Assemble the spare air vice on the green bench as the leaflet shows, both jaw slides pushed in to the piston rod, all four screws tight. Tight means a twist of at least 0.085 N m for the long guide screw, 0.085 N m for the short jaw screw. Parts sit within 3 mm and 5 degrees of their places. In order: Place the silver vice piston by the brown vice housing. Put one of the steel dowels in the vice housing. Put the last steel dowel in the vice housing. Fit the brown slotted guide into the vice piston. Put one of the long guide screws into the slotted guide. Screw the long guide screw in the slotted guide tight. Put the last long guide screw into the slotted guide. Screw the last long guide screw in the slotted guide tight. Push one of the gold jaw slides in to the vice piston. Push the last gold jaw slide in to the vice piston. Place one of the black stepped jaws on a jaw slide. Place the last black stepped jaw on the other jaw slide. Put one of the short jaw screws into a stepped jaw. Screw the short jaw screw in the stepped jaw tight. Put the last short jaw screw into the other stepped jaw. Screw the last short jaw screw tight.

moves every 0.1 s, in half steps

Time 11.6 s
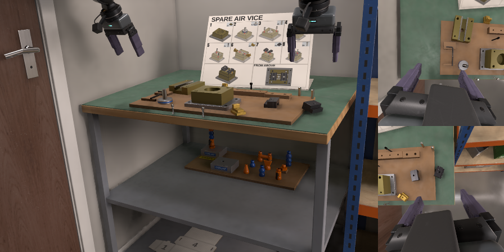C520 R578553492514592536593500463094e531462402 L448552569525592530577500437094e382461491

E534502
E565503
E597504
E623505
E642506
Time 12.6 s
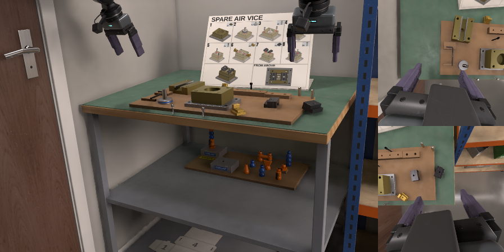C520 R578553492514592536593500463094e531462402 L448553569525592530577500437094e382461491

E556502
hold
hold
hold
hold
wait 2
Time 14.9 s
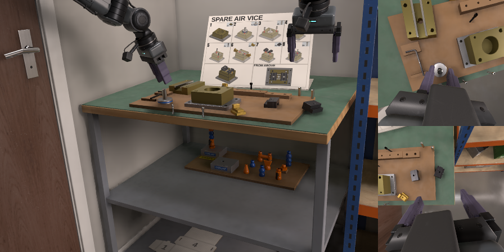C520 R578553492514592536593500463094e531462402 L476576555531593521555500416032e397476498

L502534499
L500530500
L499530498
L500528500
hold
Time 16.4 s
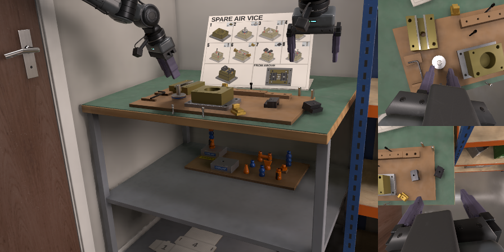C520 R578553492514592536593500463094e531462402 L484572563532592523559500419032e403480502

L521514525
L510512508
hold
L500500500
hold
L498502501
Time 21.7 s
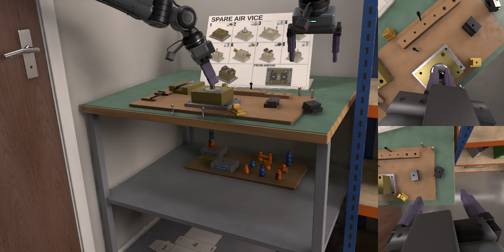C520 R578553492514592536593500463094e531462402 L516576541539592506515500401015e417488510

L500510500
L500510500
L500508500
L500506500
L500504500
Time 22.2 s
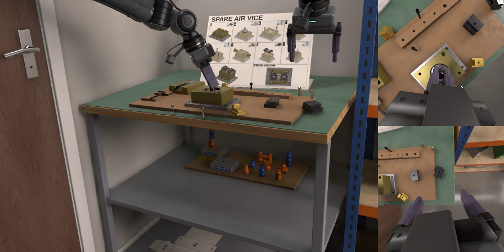C520 R578553492514592536593500463094e531462402 L516578541539592506515500401014e418488511

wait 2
R500500500500500500460 L500502500500500500517
R500500500500500500460
R500500500500500500460
R500500500500500500460
R500500500500500500460
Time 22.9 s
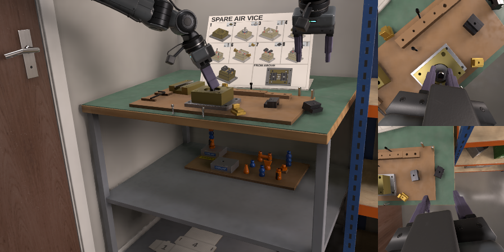C520 R578553492514592536593500463052e531462402 L516578541539592506515500401032e418488511

R500500500500500500466
hold
hold
R504504511500502500500 L500488500
R512514532500504500500 L500466500e488494488
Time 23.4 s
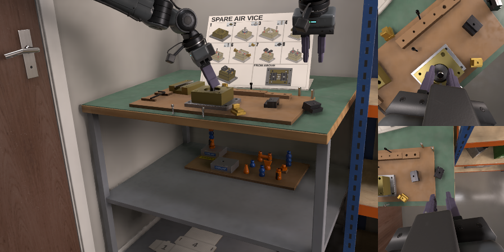C520 R579553493515592536592500462026e532463403 L516576541539592506515500401032e417488511

R521526560502508499500 L484448509500494500500e477490481
R526536580502510499500 L464440526499482503500
R528542592502512499500 L440448540497472506500
R531542596503514498500 L426464552497462506500
R532544595503514498500 L418478557496458505500
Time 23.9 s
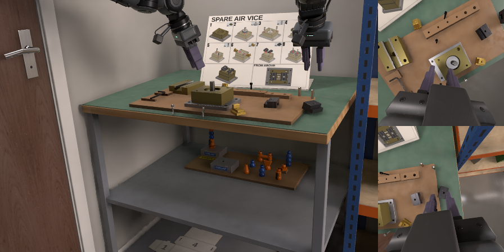C520 R587564516519591536588501452026e536479420 L502563550534593513538499408032e408484505

R531544593501512497500 L413482558498456504500
R531542593501512497500 L416482558500456504500
R530542591503512498500 L415480557499458503500
R526542575503510498500 L413480558501456502500
R515538549502506499500 L413480558503456501500
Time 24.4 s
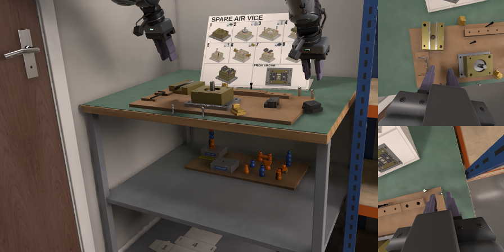C520 R595576540525590536582500443026e543489444 L479558566524594524572500431032e402478497

R509528523500504500500 L415482557503458501500
R504512507 L417482556502458499500
L429484549503462498500
L447490536503472498500
L467494524503484501500
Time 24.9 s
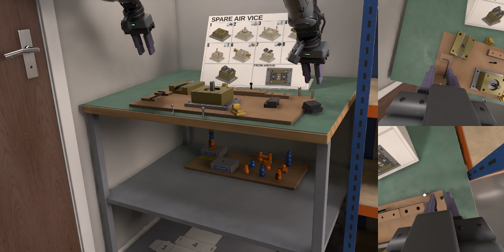C520 R596579541525590536582500442026e545490449 L461554578516593533590500457032e402475490

R500500500 L487496510
hold
hold
hold
R501512502
R502522503
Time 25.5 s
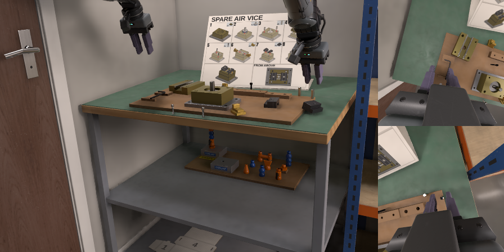C520 R596579541525590536582500442026e545490449 L459553580515593534591500459032e402475490

R500524504
R499524503
R501524502502500499500
R500520500
R497512499
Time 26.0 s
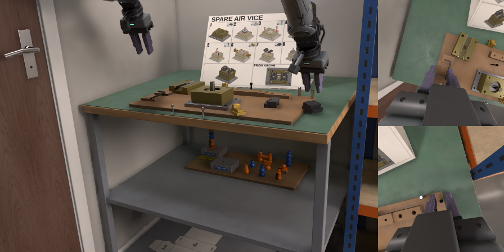C520 R596586542525590536582500442026e546491453 L459553579515593534591500459032e402475490

hold
hold
hold
R500498500500500500474
hold
R502500499
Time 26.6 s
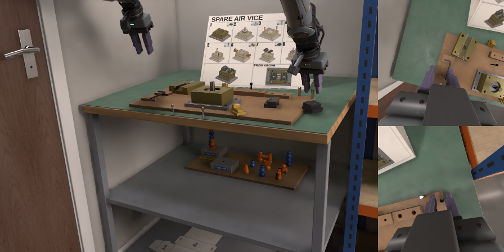C520 R596586542525590536582500442026e546491453 L459553580515593534591500459032e402475490

hold
hold
hold
R497488502
R494468501498498501500
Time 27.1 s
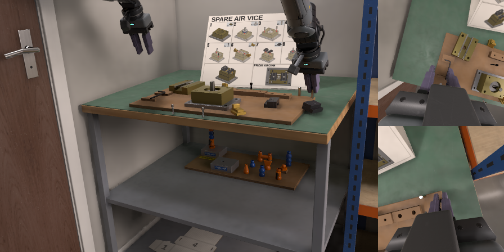C520 R596586542525590536582500442009e546491452 L459553580515593534591500459032e402475490

R471460498497490502500
R438466497496478500500
R413474498496470500500
R408478498494470501500
R409480500495468503500
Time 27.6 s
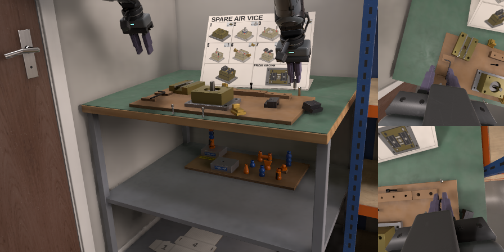C520 R581577542519591537590499457009e542489443 L459553579515593534591500459032e402475490

R408480498497468502500
R407480496497468502500
R408480498497468502500
R408480501499468503500
R408480498501468502500
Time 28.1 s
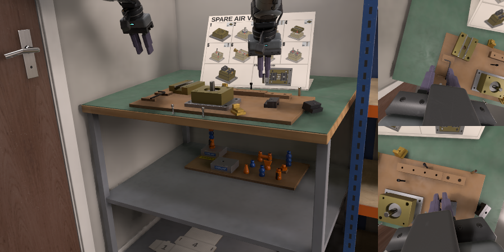C520 R553571541504593537599500489009e541487437 L459553580515593534591500459032e402475490

R407480496501468502500
R408478498501468502500
R408478501501468502500
R407478499502468503500
R408478498504468502500
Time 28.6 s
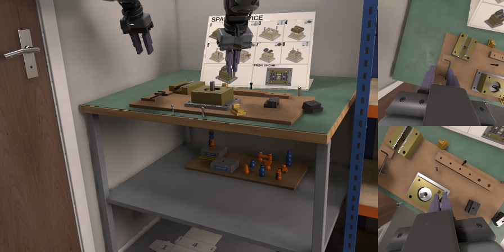C520 R530566541493592538599501517009e541486434 L459553580515593534591500459032e402475490

R408480498505468501500
R411484499505470501500
R413492498505472501500
R429512498505476501500
R453536499503484501500
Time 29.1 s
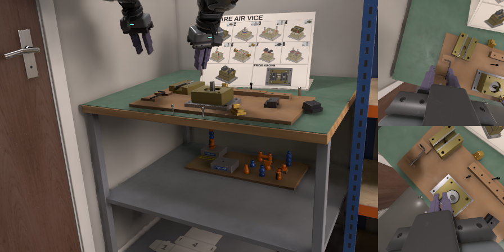C520 R504563540481590539589500545009e542487437 L459553579515593534591501459032e402475490

R474546499501490502500
R488544500
R497530499
R502514499
hold
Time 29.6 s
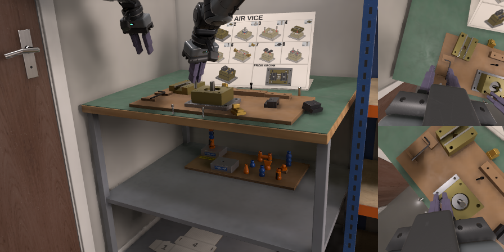C520 R501572540478590538587500549009e540488440 L459553580515593534591500459032e402475490

hold
hold
R501502502
R501506502
R502510503
R501512502
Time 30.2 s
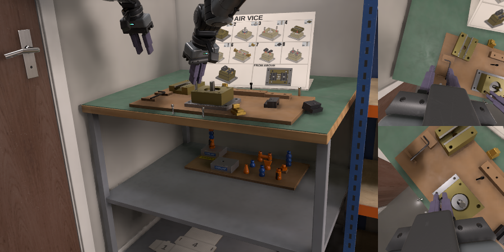C520 R501574541478590538587500549009e540488441 L459553579515593534591500459032e402475490

R500510500
R500510500502500499500
R500512500
R500510500
R501510502
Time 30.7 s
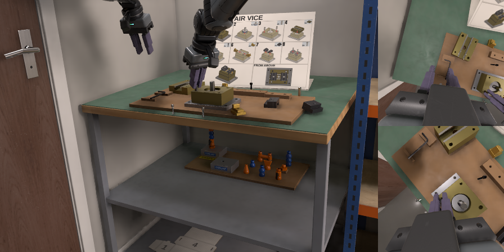C520 R501577540479590539587500549009e540489442 L459553579515593534591500459032e402475490

R501512502
hold
R503502501
hold
hold
R500502500500502500518
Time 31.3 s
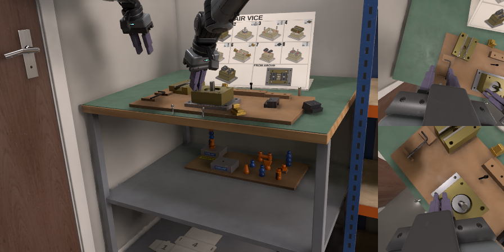C520 R501578541478590539587500549009e540489443 L459553579515593534591500459032e402475490

hold
hold
hold
R500500500
hold
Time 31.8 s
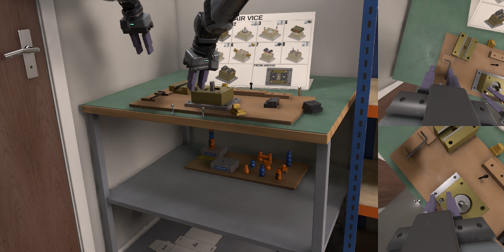C520 R501578541479590539587500549027e540489443 L459553580515593534591500459032e402475490

R500488500
R500466500
R515450503500502500500
R544450509500506500500
R572466516499510498500
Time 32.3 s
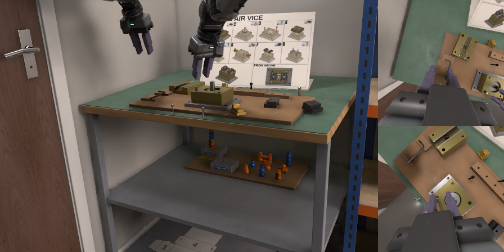C520 R506569541480590539588500547027e542488439 L459553579515593534591500459032e402475490

R589488522497514499500
R597504524498516501500
R601510522500518500500
R600510520500518500500
R599510523500516500500
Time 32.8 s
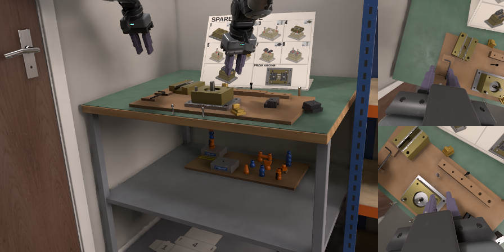C520 R534569548486590541595500531027e546488440 L459553579515593534591500459032e402475490

R600508525500516500500
R599508523500516500500e511506526
R595512521500516500500
R588520520500516500500
R570528517500512500500
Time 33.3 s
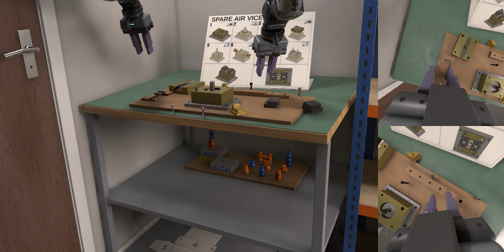C520 R560573554493590543599500517027e550490448 L459553579515593534591500459032e402474490

R540536509
R513530502502502499500
R503514501
hold
hold
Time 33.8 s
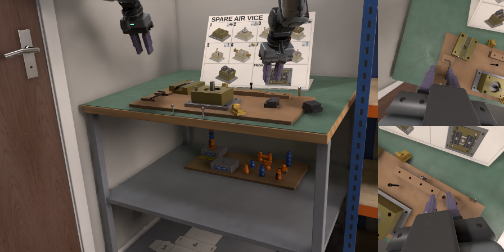C520 R564578554493590544599500515027e552490451 L459553580515593534591500459032e402475490

hold
R527496498497520499500
R558492496496544500500
R586490496498564501500
R601492494502576499500
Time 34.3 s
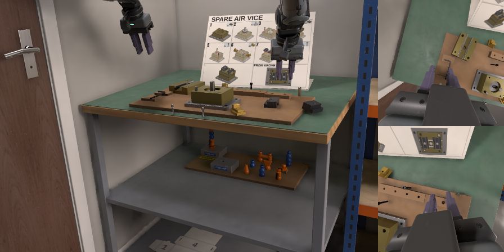C520 R578577554509590542598500479027e549490452 L459553579515593534591500459032e402475490

R585502494502564499500
R555512495503542498500
R527510498502520496500
R508504498499506498500
hold
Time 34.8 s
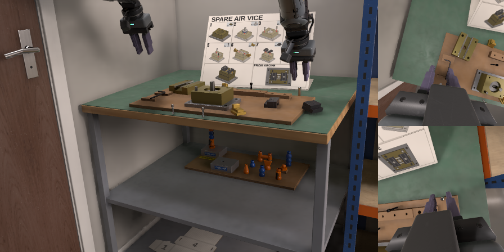C520 R588578553521590539588500453027e547491455 L459553579515593534591500459032e402475490

hold
R500512500
R499524498
R497526499502500499500
R498524501
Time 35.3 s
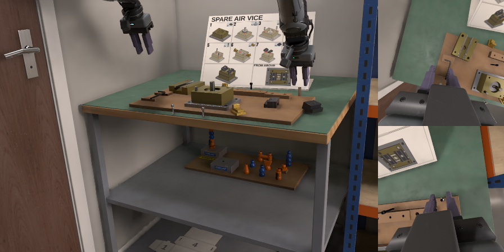C520 R588583553521589539588500453027e547491456 L459553579515593534591500459032e402475490

R500524500
R500520500
R499512498
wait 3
R500500500500500500473
hold
hold
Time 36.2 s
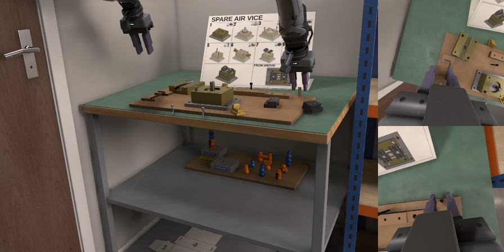C520 R588586553521589540588500453027e547491458 L459553579515593534591500459032e402475490

hold
hold
hold
hold
hold
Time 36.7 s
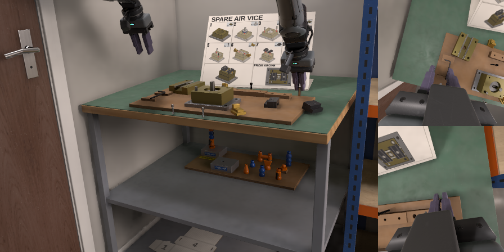C520 R588586553521589540588500453009e547491458 L459553579515593534591500459032e402475490

R500486500
R498462501
R477450497498494501500
R442456492497482502500
R412468489497472502500
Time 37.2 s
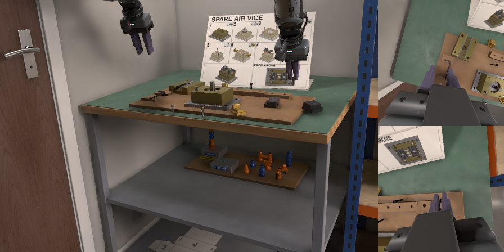C520 R580576552517590540592500461009e545491452 L459553580515593534591500459032e402475490

R400478487498468501500
R396484484498466501500
R394488485500466500500
R393488488500466500500
R394488485501466502500
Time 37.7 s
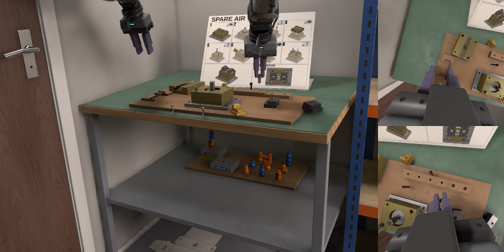C520 R551572548504591542600500493009e542488442 L459553579515593534591500459032e402475490

R395486487503466501500
R397488486503468501500
R412496489503472501500
R439510491503480501500
R467512496503488501500
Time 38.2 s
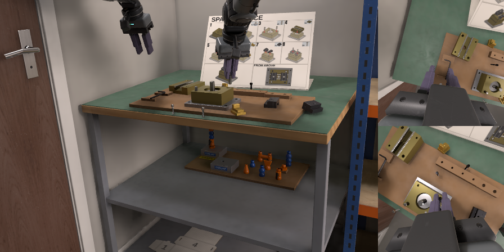C520 R528572545492589544598500517009e541487438 L459553579515593534591500459032e402475490

R487506498
hold
hold
hold
R500502500
R500508500
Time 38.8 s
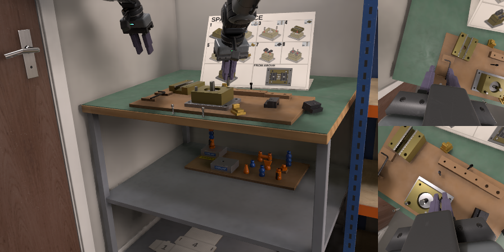C520 R527573545492589544598500519009e541487438 L459553579515593534591500459032e402475490

R500510500
R500510500
R500512500
R500512500
R500510500
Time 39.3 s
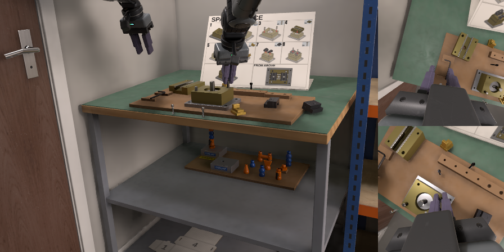C520 R527576545492589544598500518009e541487439 L459553580515593534591500459032e402475490

R500510500
R500510500
R500510500
R500508500
hold
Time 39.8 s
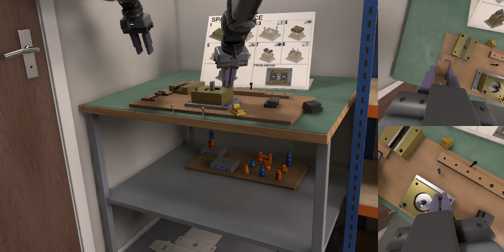C520 R527578545492589544598500519009e541488440 L459553579515593534591500459032e402475490

hold
R500502500497500499518 L500500500500500500540
L500500500500500500540
R500502500500500500500 L500500500500500500540
L500500500500500500540
L500500500500500500540
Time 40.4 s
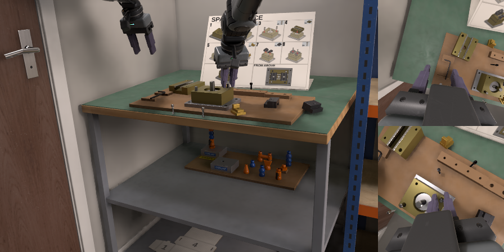C520 R527578545492590544598500519024e541488440 L459553579515593534591500459060e402475490

L500500500502500499534
hold
hold
hold
hold
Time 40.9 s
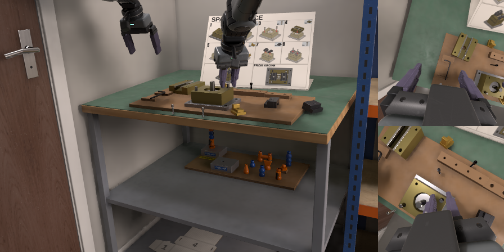C520 R527578545492590544598500519027e541488440 L459553580515593534591500459094e402474490

R502486499 L510506506500502500500
R503462498500502500500 L529518513500506500500
R518448487498510501500 L553532523501510497500
R543452470494520501500 L572544528502514496500
R563462456492528502500 L584552532503516498500
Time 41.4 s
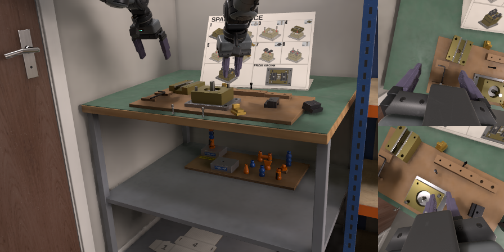C520 R530570543494590543599501513027e541486434 L467559583518592534589500454094e407480498

R570470454494532501500 L586554536503516498500
R569476452494534501500 L583554535503516498500
R568478453494534501500 L581554531503516498500
R569478452496534500500 L567550528503514498500
R569478452497534499500 L545544518503508498500
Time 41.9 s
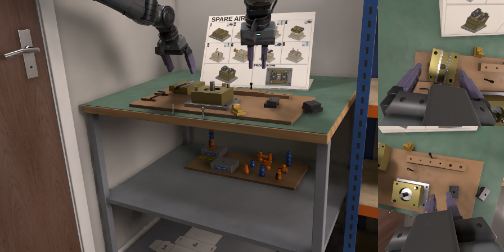C520 R551561529506592538598502479027e539480423 L492575593525591534580500440094e421489514

R567480452497534499500 L520530507502504499500
R567478452497534499500 L505512501
R568478453497534499500e478484478
R568478453499534498500e476484482 L500500500
R559482458499530498500
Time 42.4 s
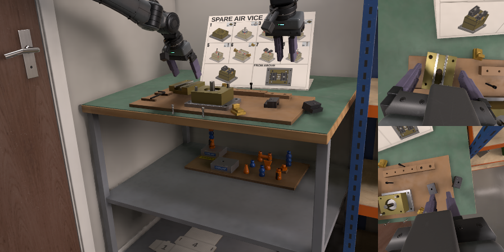C520 R568556517517593532588501452027e534475416 L495579594526590534579500439094e423490517

R545486469499522498500
R528492484501514497500
R512496493
hold
hold
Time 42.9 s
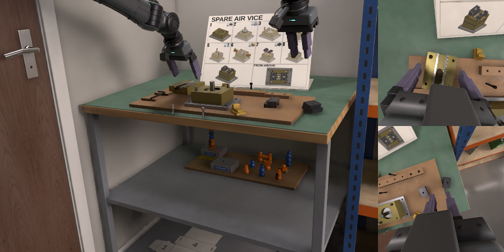C520 R576553511522593530579500439027e532473414 L495579594526590534579500439094e423490517

hold
L498514501
L498530501
L500532500
L501530497
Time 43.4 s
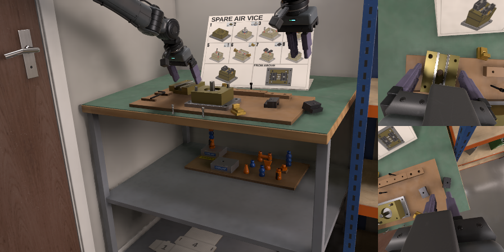C520 R576553511523593530580500439027e532474414 L494585594526590534579500439094e425490518

L499528498
L500524500
L500516500
hold
hold
hold
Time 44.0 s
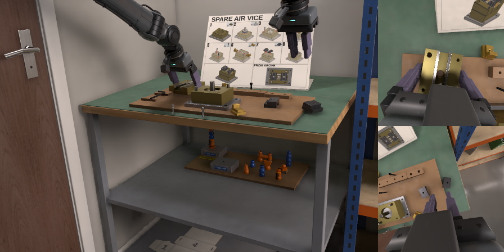C520 R576553511523593530580500439027e532474414 L494589594526590534579500439094e427491520

L500500500500500500460
L500500500500500500460
L500500500500500500460
hold
L500500500500500500460
L500500500500500500490
L501486497500502500490
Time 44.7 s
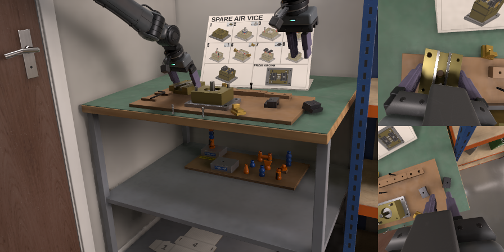C520 R576553511523593530580500439027e532474414 L494589594526590534579500439088e427491520

L503464494500506500490
L509454483499514503500
L514458469499524505500
L518468459497532506500
L519476457497534506500
